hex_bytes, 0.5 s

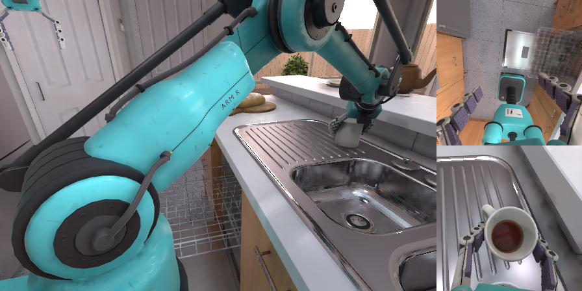R 478 282 746, 17 77 62, 96 0 -27, 76. L -561 -22 724, 0 100 0, 85 0 53, 116. Camera 1240, -1 40 91, 100 3 0

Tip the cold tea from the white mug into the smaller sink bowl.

85E7E563F8008008006DF8007FA7FF800800800000
